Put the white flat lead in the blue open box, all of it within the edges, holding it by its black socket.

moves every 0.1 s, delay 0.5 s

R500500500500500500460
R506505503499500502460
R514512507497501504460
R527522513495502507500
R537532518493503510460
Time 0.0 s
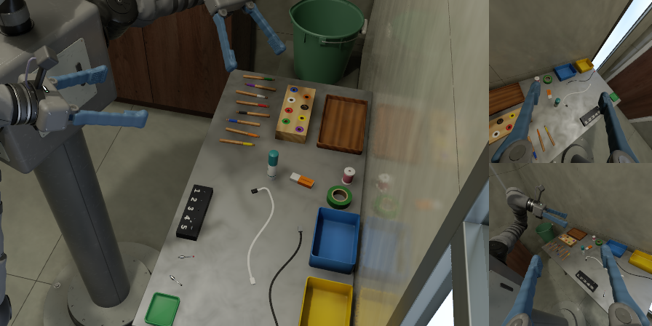C549 R451655423570541558562505422124e398697339 L512676477544559432422487438124e490689586

R543540521492504512460
R546545523491505513460
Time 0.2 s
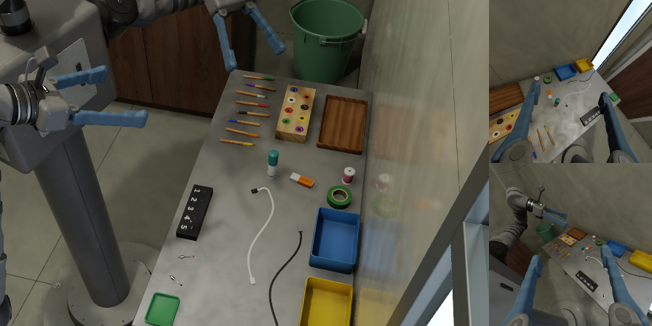C549 R452655424570541558562505422124e398697339 L512676477544559432422487438124e490689586

R545548523491505514460e534489519
R545550522491505514460e535491522
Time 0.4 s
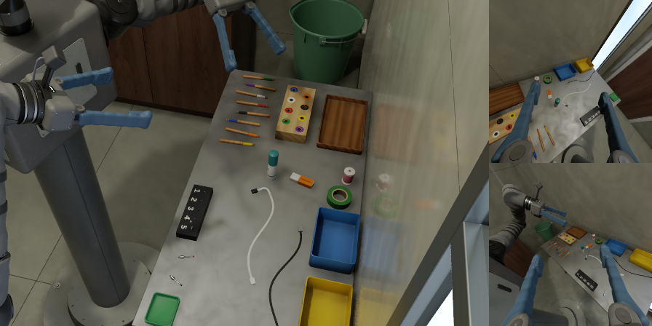C549 R455658425569545556561505421098e401696340 L512676477544559432423487438124e490689586

R543551521490505514460e534493524
R542552520490504513481
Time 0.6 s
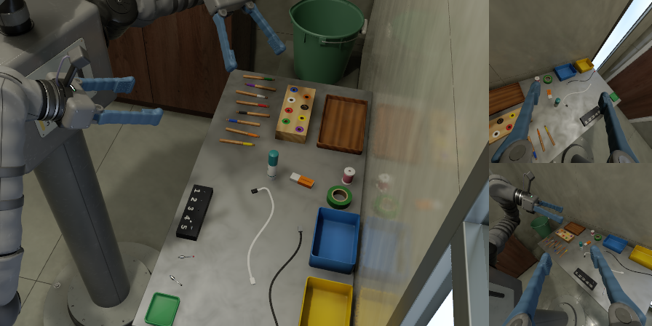C549 R462664429567552553559506420084e405693342 L512676477544559433423487438124e490689586

R541553520490504513500
R540555520491504514500
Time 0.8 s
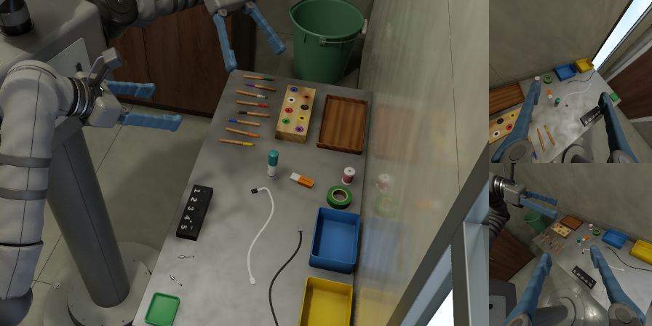C549 R470672433564560548557506418075e410691345 L512676477544559433423487438124e490689586

R538556519491505514500
R536558518490505514500
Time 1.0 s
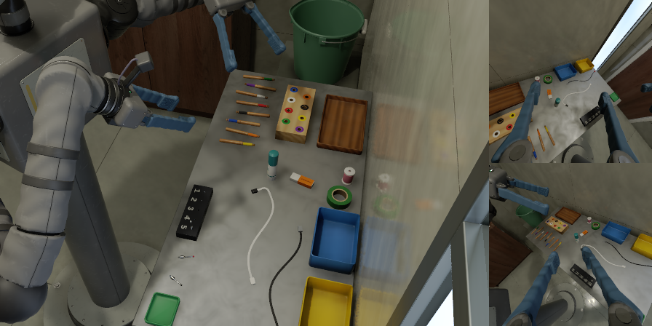C549 R478681437559568543554507416035e416690349 L512676477544559433423487438124e490689586

R535559516490505513500
R533560515490504513500e528505537
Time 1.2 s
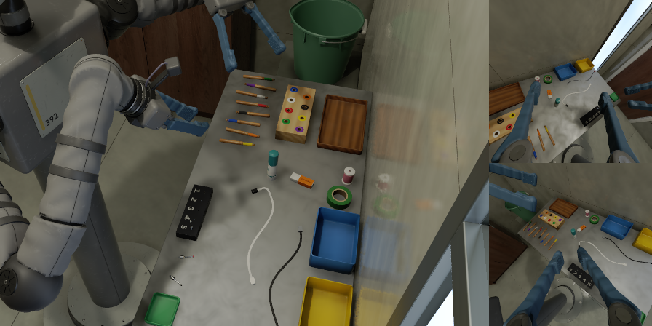C549 R485690440554575538552506415030e422689353 L512676477544559433423487438124e490689586

R531562514491504513500
R528563514491504513500
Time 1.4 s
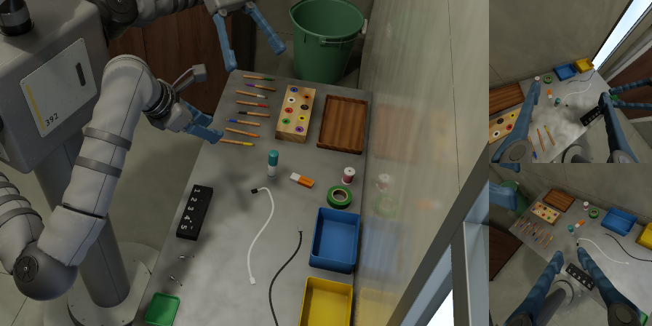C549 R491699443548581533549506413030e427688358 L512676477544559433423487438124e490689586

R525564513491504512500e521505538
R522564511492504511500e518505535
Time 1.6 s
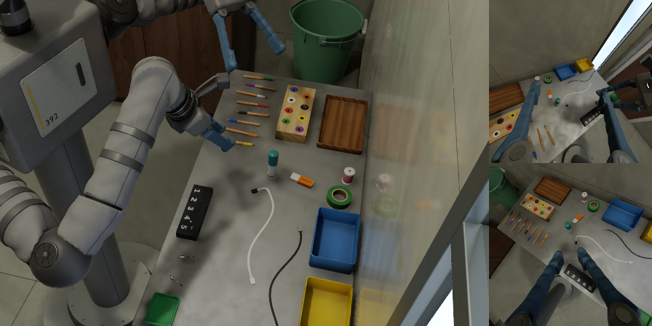C549 R497709446542587527546505412030e432688363 L512676477544559433423487438124e490689586

R518557508494503507500
R513547505497502504500
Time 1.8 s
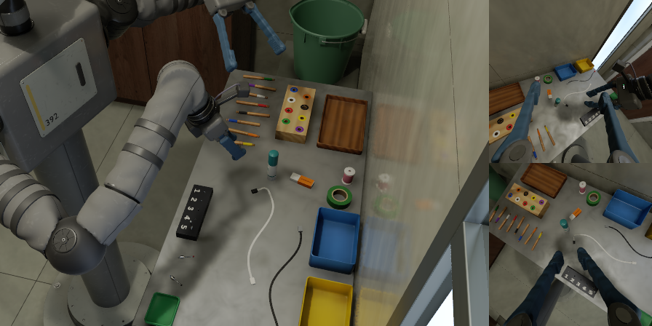C549 R503719449535591521544503410030e436689370 L512676477544559433423487438124e490689586

R508532504
hold
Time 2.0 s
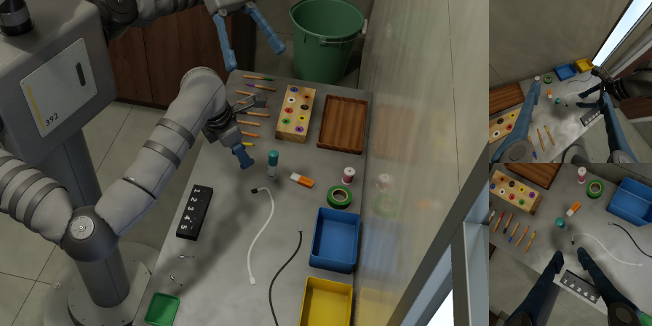C549 R507730451528595515542502409030e440690376 L512676477544559433423487438124e490689586

hold
hold
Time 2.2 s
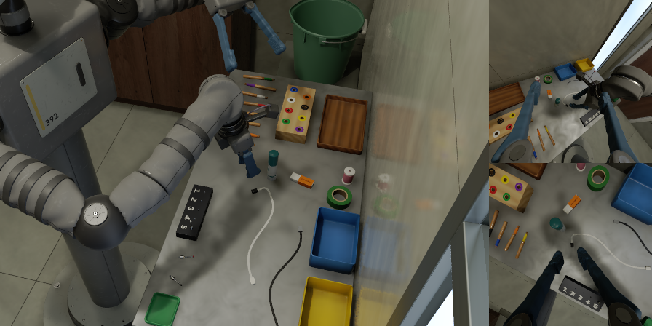C549 R511741452523597511540501408030e443691382 L512676477544559433423487438124e490689586

R500501499
hold
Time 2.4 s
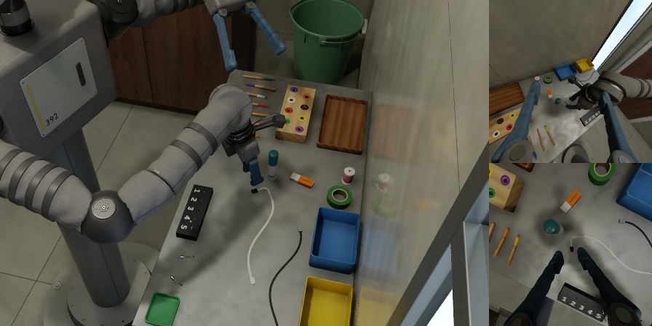C549 R512747453522597509539500408030e444694384 L512676477544559432423487438124e490689586

hold
R502511500500502500494
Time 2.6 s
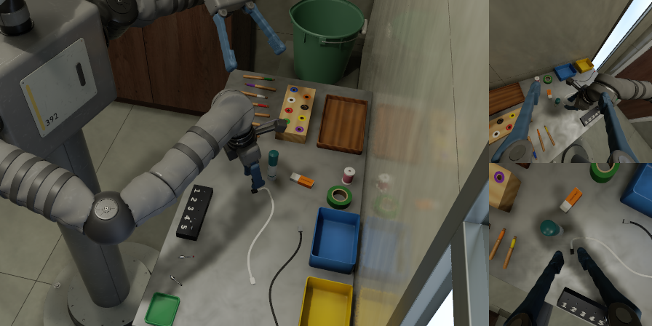C549 R513749453522597509539500408030e444695385 L512676477544559432422487438124e490689586

R504521499500503500500
R506529500500503500500e500509504
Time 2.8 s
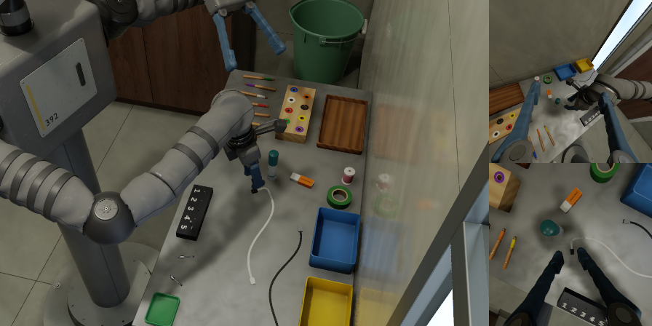C549 R513749453522597510539500408030e444695385 L512676477544559432422487438124e490689586

R507528501e500508504
R505522502500501499500
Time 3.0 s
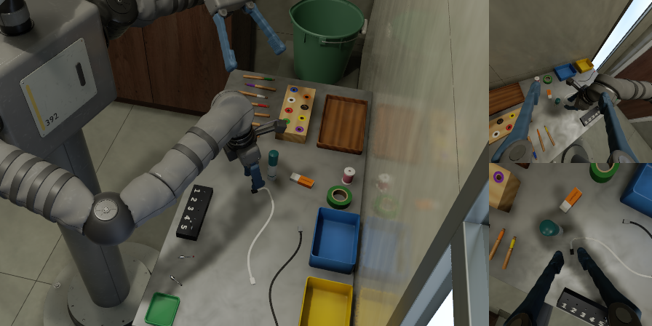C549 R513749453522597510539500408030e443695385 L512676477544559432422487438124e490689586

R502516501
R500509500
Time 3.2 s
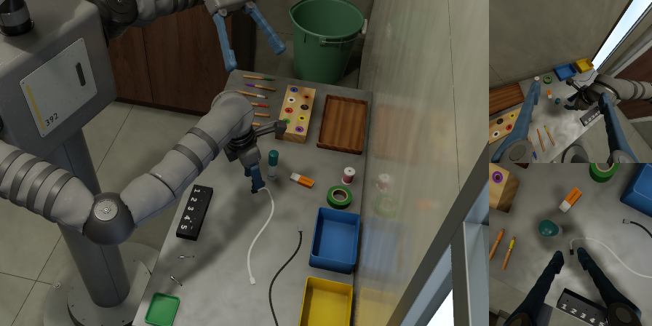C549 R513752453522597509538500407030e443697385 L512676477544559432422487438124e490689586

hold
hold
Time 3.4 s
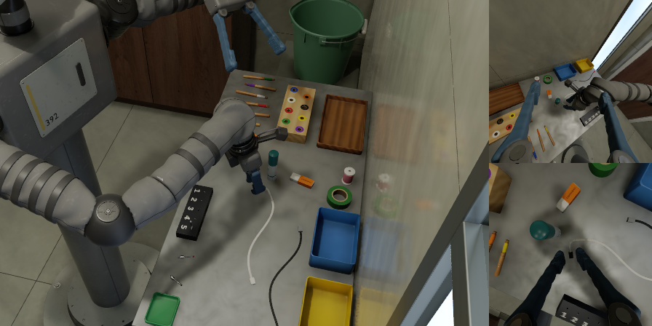C549 R514757453522597509537500407024e443698386 L512676477544559432422487438124e490689586

R500507500500500500490
R500508500500500500490
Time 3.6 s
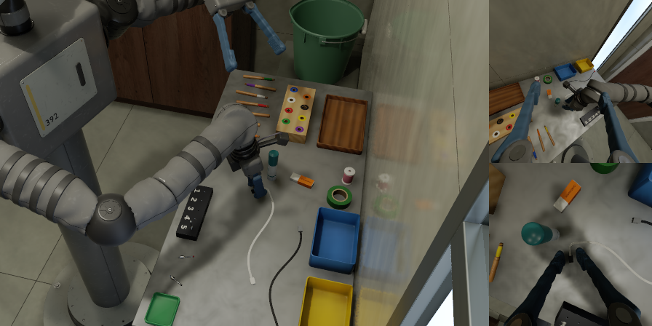C549 R515760453523597509536500407024e443699387 L512676477544559432422487438124e490689586

R500508500500500500490
hold
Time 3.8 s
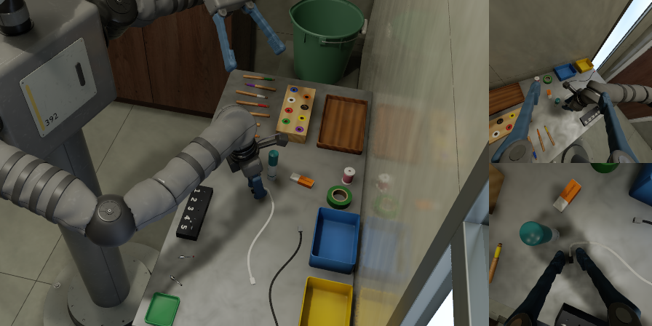C549 R515760453523597509536500407024e443699386 L512676477544559432422487438124e490689586

hold
R500508500500500500482
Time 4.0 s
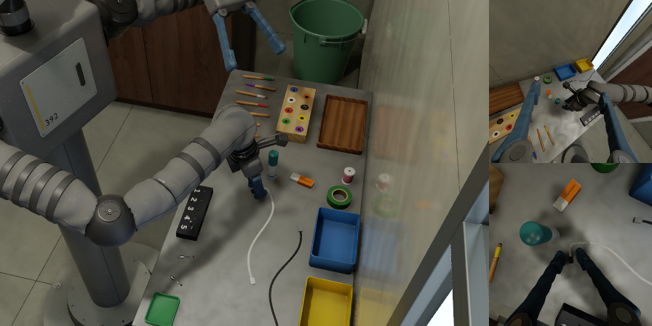C549 R515760453523597509536500407024e443699386 L512676477544559432422487438124e490689586

hold
hold
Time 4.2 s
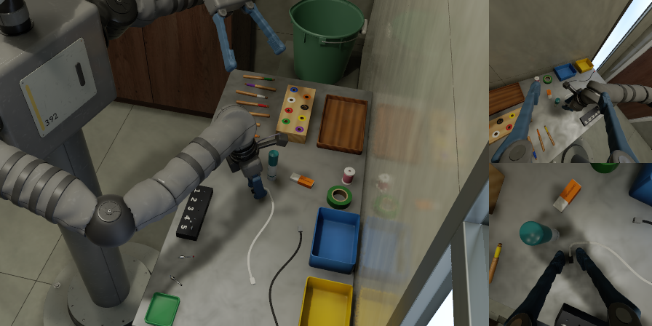C549 R515760453523597509536500407024e443699386 L512676477544559432422487438124e490689586

hold
R500505499
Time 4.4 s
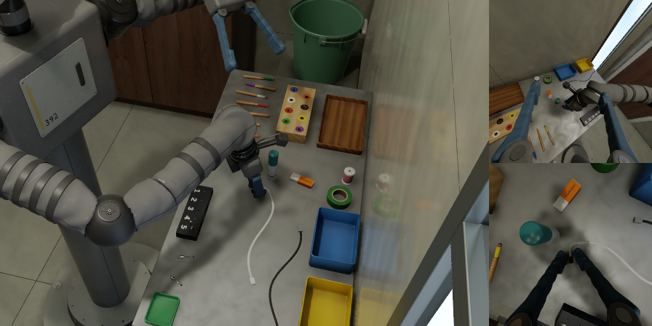C549 R515760453523597509536500407015e443699386 L512676477544559432422487438124e490689586

R500497496
R499487491
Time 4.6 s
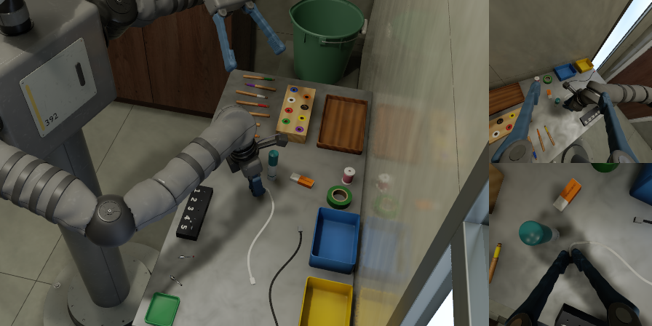C549 R515760454523597509536500407008e443699387 L512676477544559432422487438124e490689586

R497473480500502499500
R495462470501503497500
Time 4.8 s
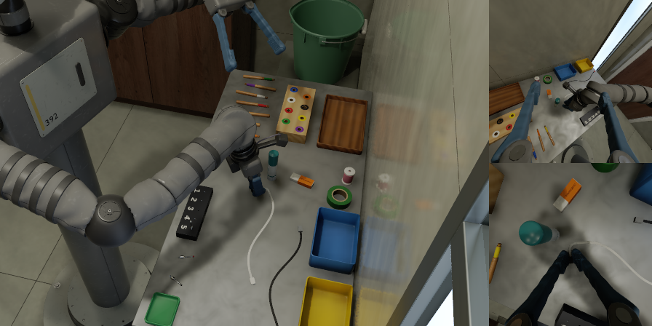C549 R515760454523597509536500407007e443699387 L512676477544559432422487438124e490689586

R493457459501504496500
R492456452501505495500
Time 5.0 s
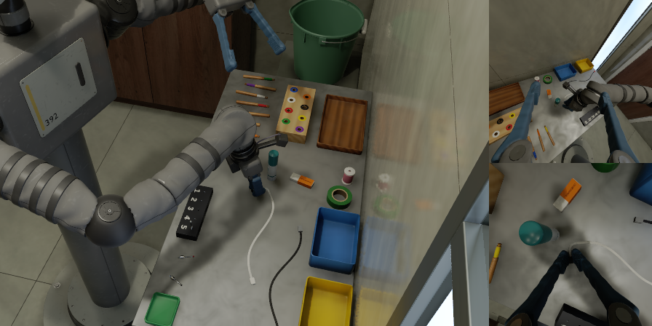C549 R515760453523597509536500407007e443699386 L512676477544559432422487438124e490689586

R491456448501506494500
R490457446501506494500
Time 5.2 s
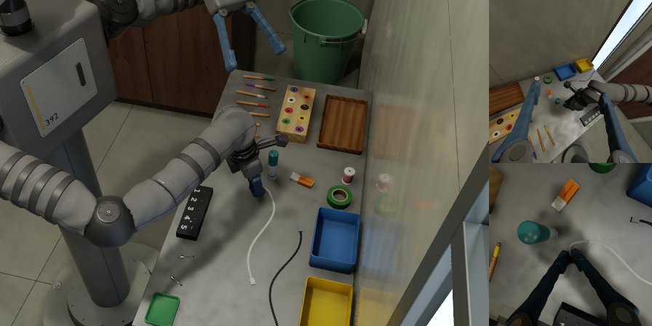C549 R515757451524597509536500407007e443697384 L512676477544559432422487438124e490689586

R490457445501506494500e469484458
R490457445501505494500
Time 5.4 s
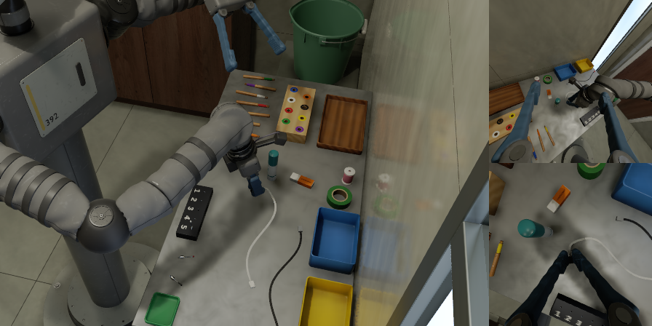C549 R514749445526596509534499406007e440694377 L512676477544559432422487438124e490689586

R491456446501506494500
R491455447501506494500
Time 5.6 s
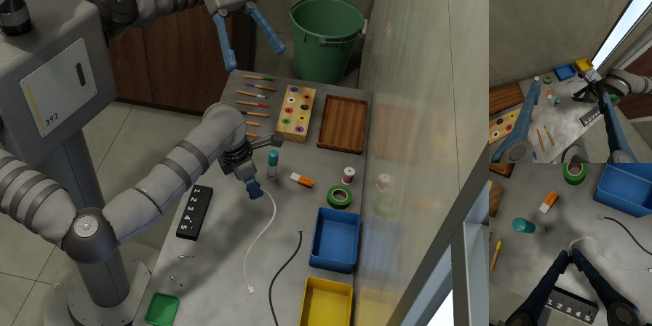C549 R512742436530595508531499405007e436690370 L512676477544559432422487438124e490689586

R492453449501506494500
R492450453501506494500
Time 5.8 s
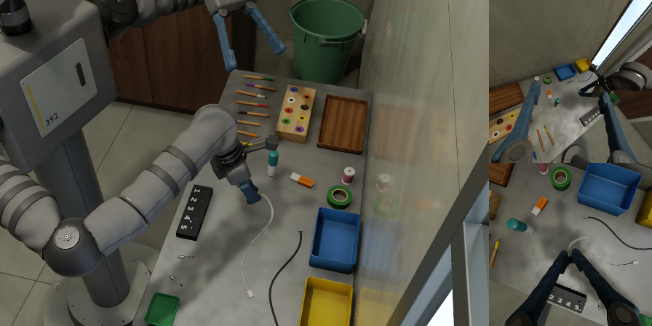C549 R510734427534594508527498404007e431687362 L512676477544559432422487438124e490689586

R493445462501505494500
R496439472501506494500
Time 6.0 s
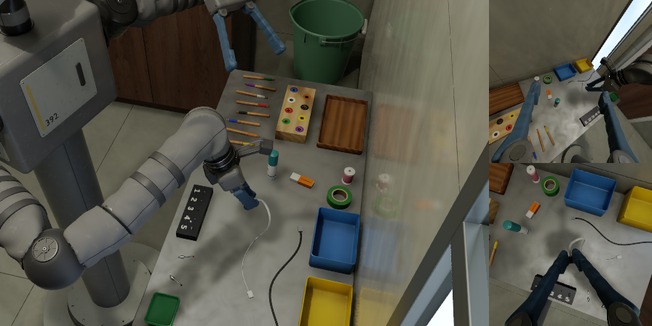C549 R509727417538592508524498403007e425685355 L512676477544559432422487438124e490689586

R501434483501506494500
R507433492501506494500e502467504
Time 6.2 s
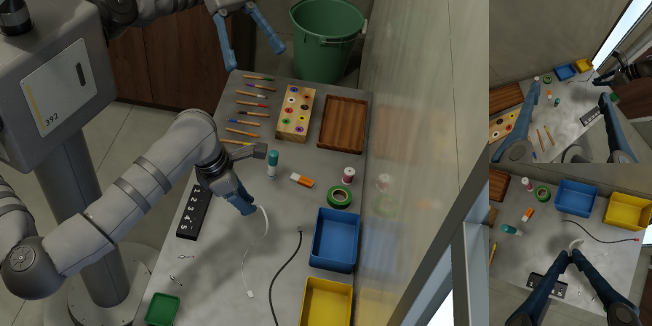C549 R507719409542591507520498402007e420681350 L512676477544559432422487438124e490689586

R517434501501506494500e512468512
R526439508501505493500
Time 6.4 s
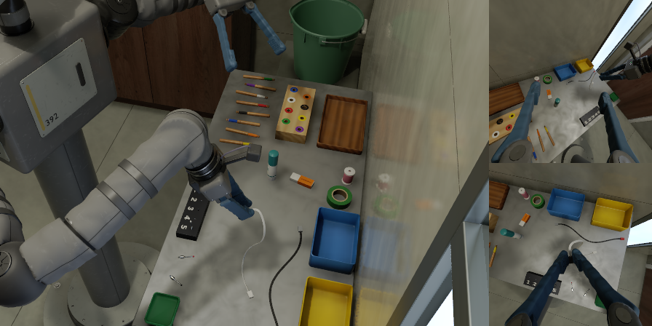C549 R506710401545589506517498401007e415677346 L512676477544559432422487438124e490689586

R538448514501506493500
R547459520501506493500
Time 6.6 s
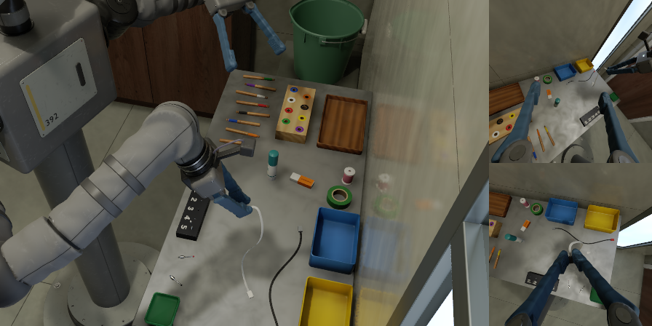C549 R506699397549587505514498401007e413672345 L512676477544559432422487438124e490689586

R555472525501506493500
R558484528501505493500
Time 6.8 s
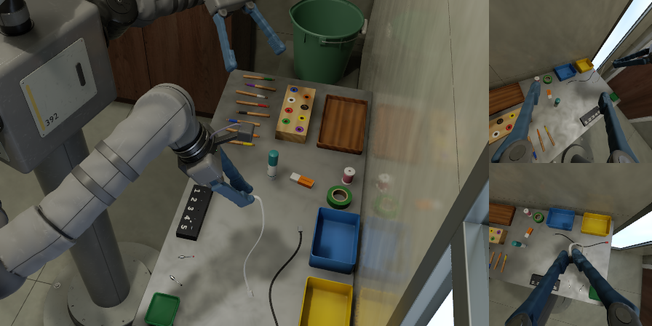C549 R508688397552585504510499401007e414666347 L512676477544559432422487438124e490689586

R556492528
R552498526
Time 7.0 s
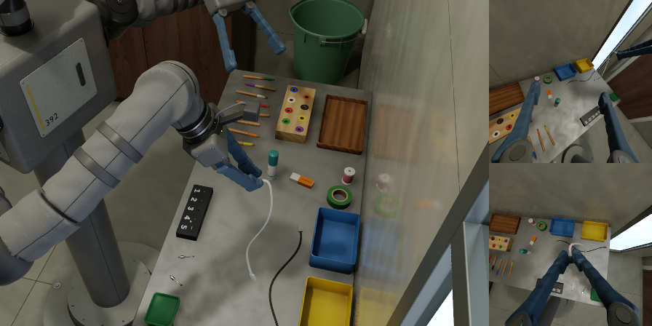C549 R513678399555583503507499400007e418661351 L512676477544559433423487438124e490689586

R546500523
R541501520
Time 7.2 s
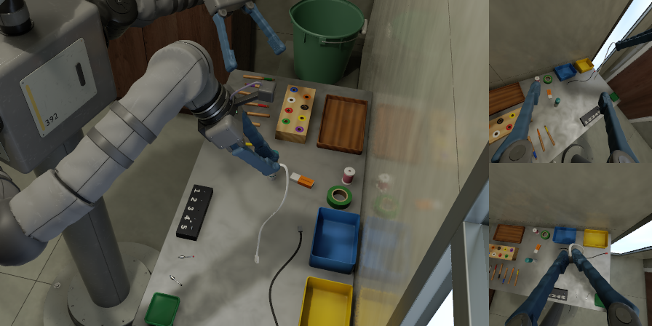C549 R522672403558582502504500400007e424657357 L512676477544559433423487438124e490689586

R534500517
R527501514
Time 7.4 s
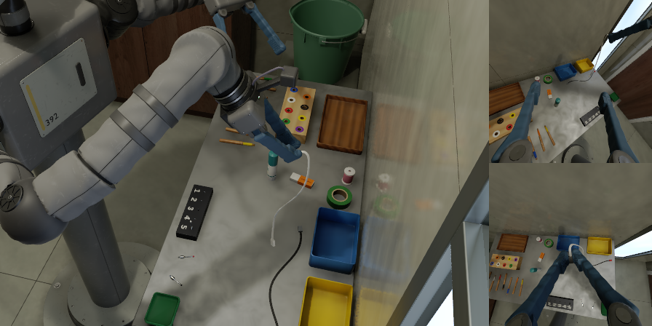C549 R532671408560580501501500400007e431656365 L512676477544559433423487438124e490689586

R520501510
R514501507
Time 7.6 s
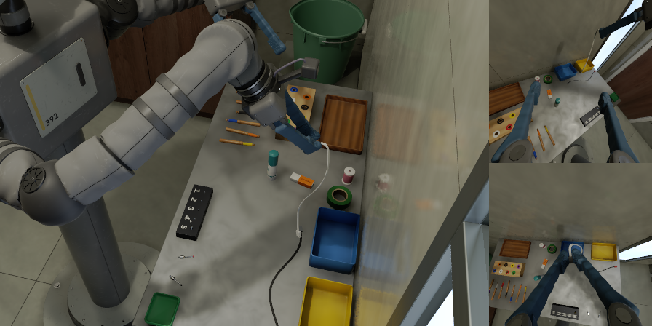C549 R540670412560580501501500400007e436655372 L512676477544559433423487438124e490689586

R509500504
hold
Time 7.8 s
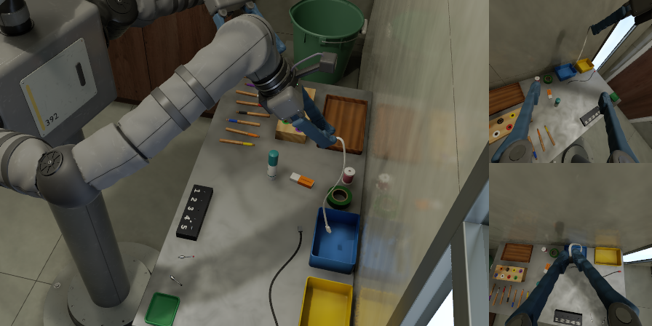C549 R546670415561580501501500400007e439654379 L512676477544559433423487438124e490689586

hold
hold
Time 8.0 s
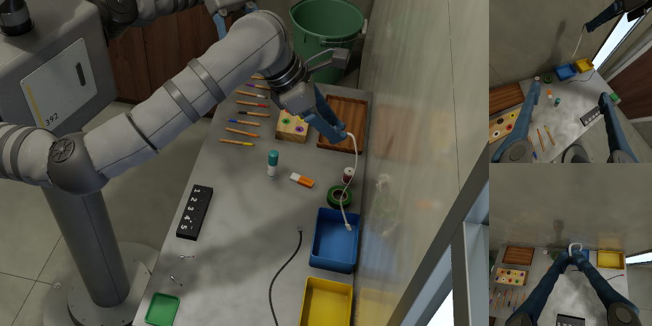C549 R550670417561579501501500400007e442653384 L512676477544559433423487438124e490689586

hold
hold
